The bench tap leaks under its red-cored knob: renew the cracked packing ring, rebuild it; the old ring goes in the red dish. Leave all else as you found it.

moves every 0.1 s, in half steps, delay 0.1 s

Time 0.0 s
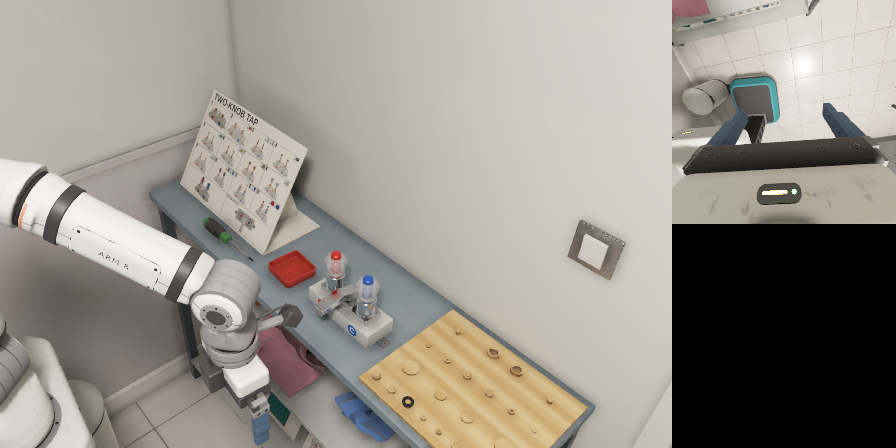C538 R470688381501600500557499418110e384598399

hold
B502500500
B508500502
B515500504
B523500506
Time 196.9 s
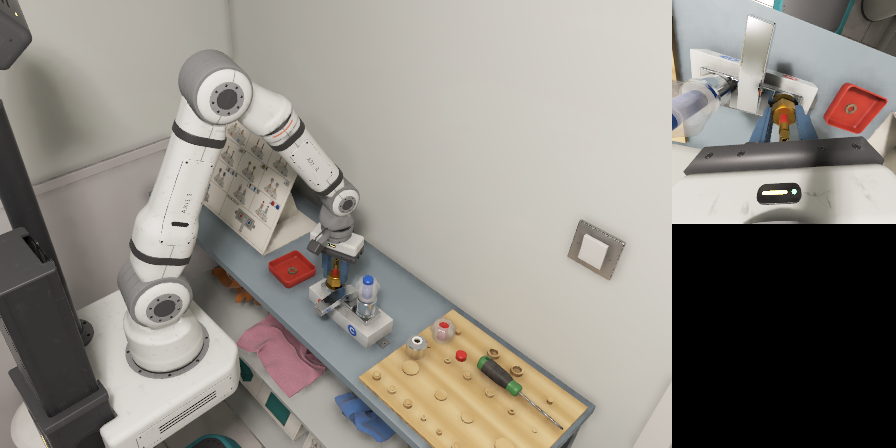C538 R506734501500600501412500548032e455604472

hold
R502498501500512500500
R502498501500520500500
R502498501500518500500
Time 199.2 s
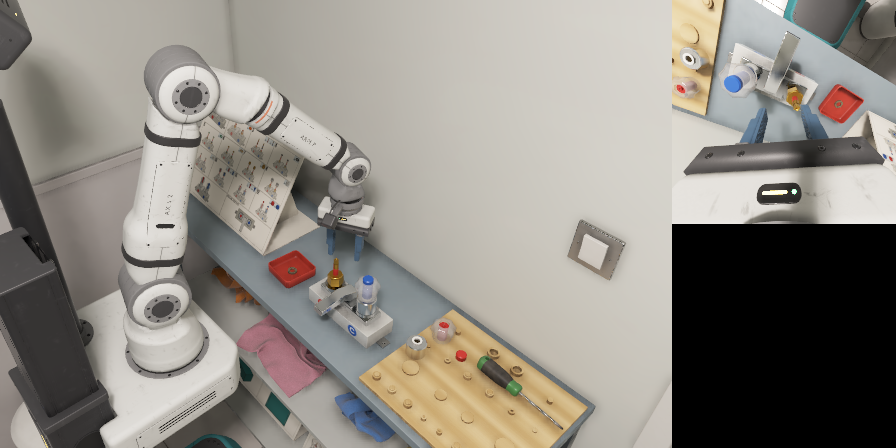C538 R512713496500600500403500525052e444599464

R556490449502392501500
R556494449500390500500
R556500449500388500500
R556510449500390500500
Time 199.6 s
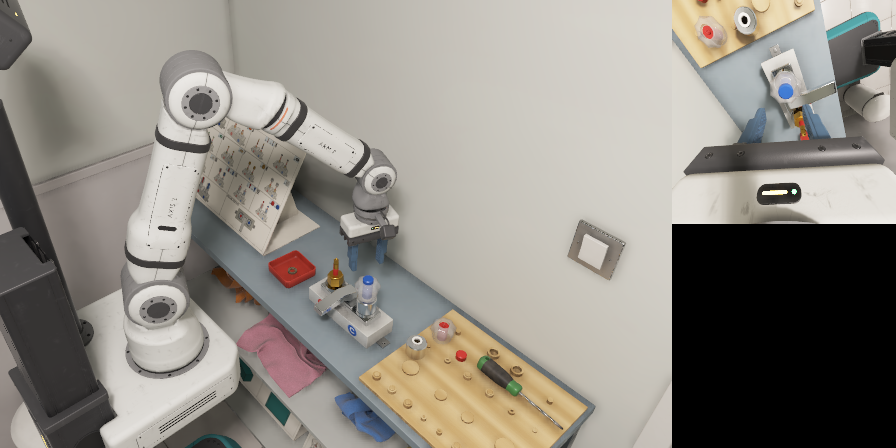C538 R523711486500600500413500452053e449600462

R556522449500390500500
R558542449500390500500
R557558450501390498500
R556572449501390498500
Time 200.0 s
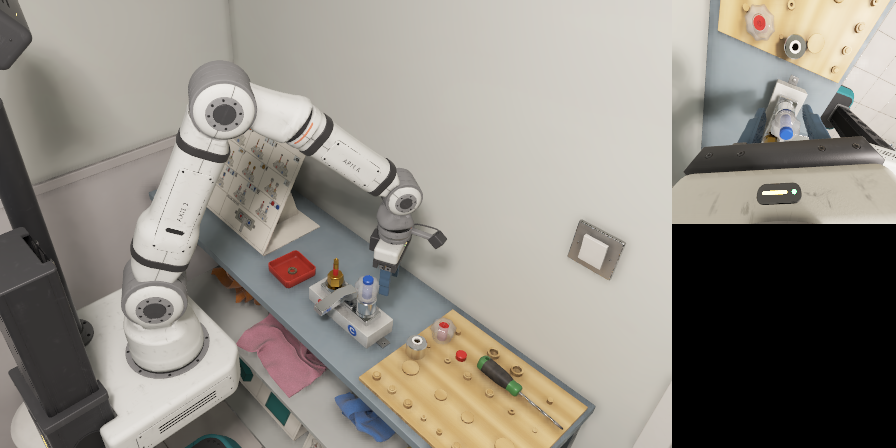C538 R535717476499600500471500404053e459604461

R554576448501390498500
R552576452500396500500
R547570456500406500500
R535552469500430500500
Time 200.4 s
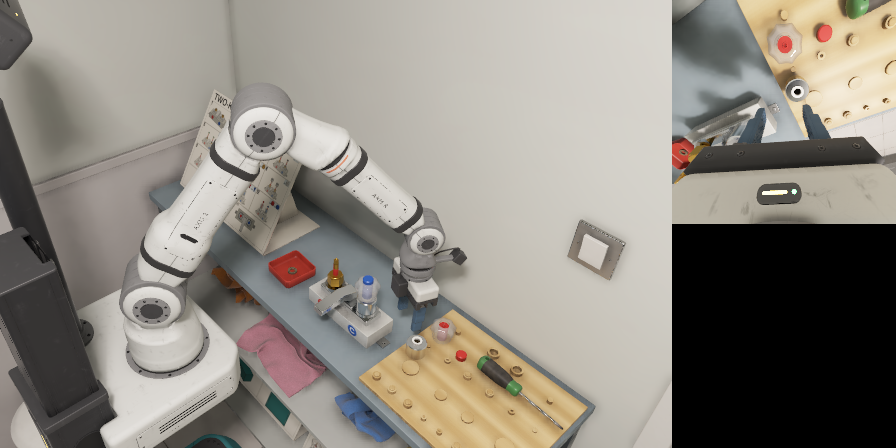C538 R546732466499600500543501410053e474611458

R521532480499454497500
R511514490499478497500
hold
hold
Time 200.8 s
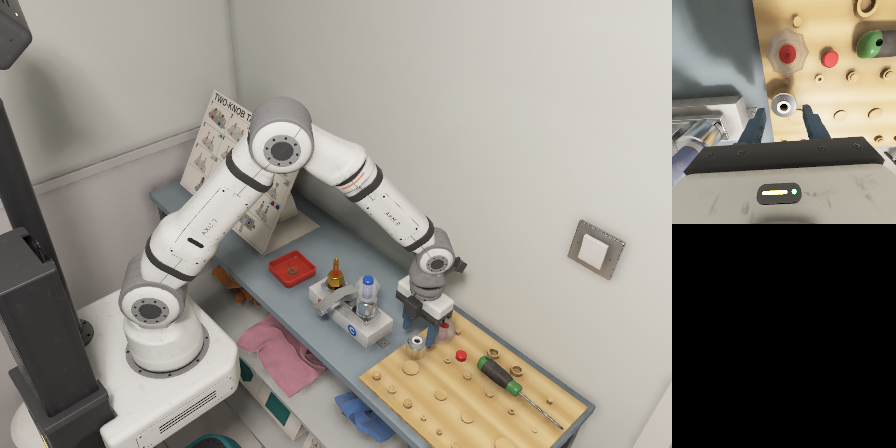C538 R550738462500600500567500425053e482616457

R499498502500500500500
hold
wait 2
R500504500
R500510500
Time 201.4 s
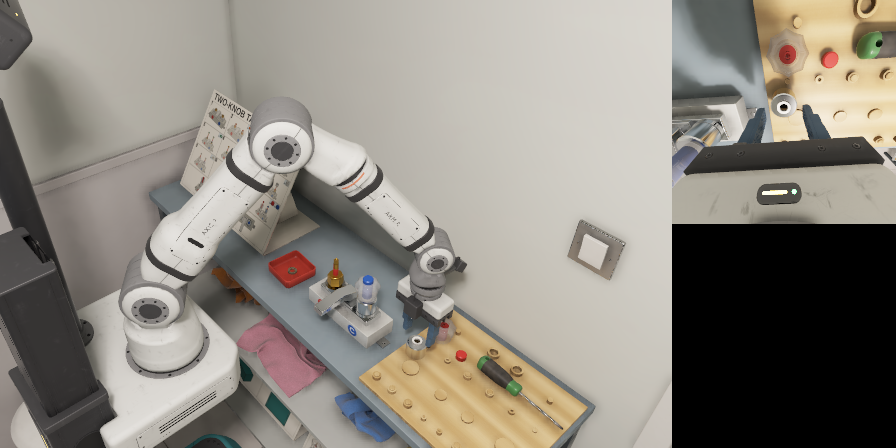C538 R550738462500600500567500425053e482616457

R498522499
R497530501
R497534501
R499530502
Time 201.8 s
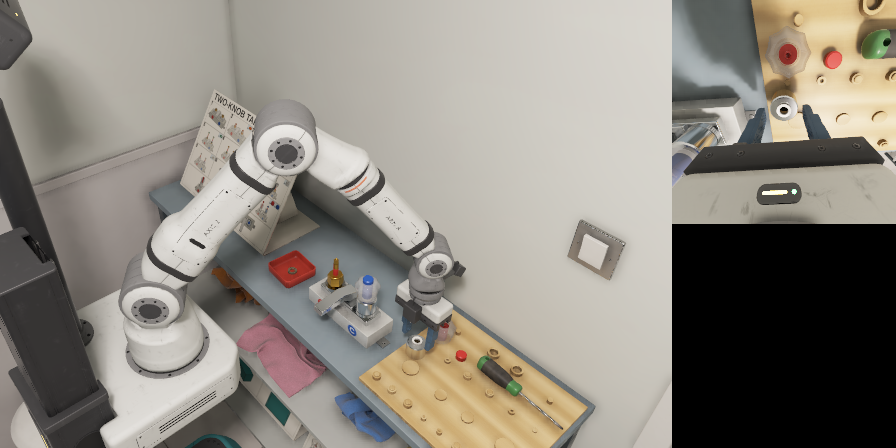C538 R549742462500600500567500425053e484618457

R500518500
R500510500
hold
hold
